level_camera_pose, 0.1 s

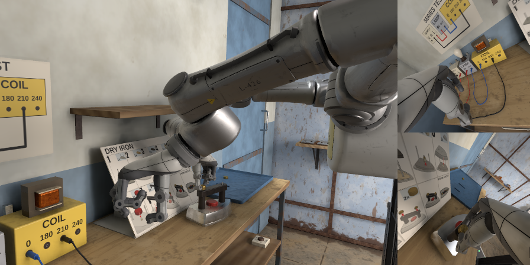R 21 331 1006, 0 100 0, 46 0 89, 10, tips 17 33 122, 18 68 124, 7 49 68, -11 46 60. L -110 239 537, -16 99 -5, 98 16 -12, 19, tips 16 -26 122, 17 -75 123, 6 -47 80, -11 -43 71. Base. Camera 448, 0 13 99, 100 -3 0
R505583501500600500546500589010t500500500i500500500m500500500r500500500 L472560384484599495598516488019t500500500i500500500m500500500r500500500 B500500500

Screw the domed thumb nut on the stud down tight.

R505582501500600500531500595010t500499500i500501500 Lt499500500i499500500
